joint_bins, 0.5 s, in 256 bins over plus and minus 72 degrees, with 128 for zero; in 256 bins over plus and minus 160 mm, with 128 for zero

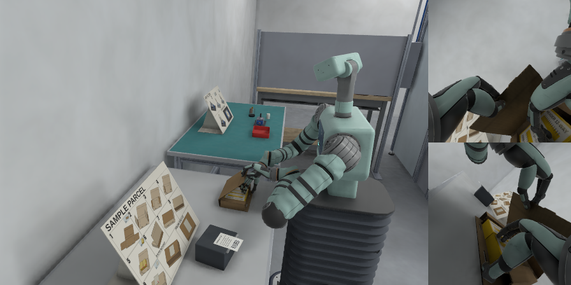R joints 22 34 -50 119 38 -43 21, 373 11 27, 24 38 -89, 48 76 45, 55, tips 14 3 101, 18 70 105, 3 71 104. L joints 44 34 -84 133 1 -128 130, 385 52 127, 74 -4 -67, -67 4 -74, 0, tips 13 -43 100, 14 -51 104, 4 -52 104. Torso joints 289. Base. Camera 262 1252 787, 20 -90 -38, -97 -23 2

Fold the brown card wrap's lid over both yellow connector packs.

132 129 127 130 134 116 133 126 127 137 131 128 128 128 128 128 128 128 128 128 128 128 128 128 0 128 128 128 128 128 128 128 128 128 128 128 128 128
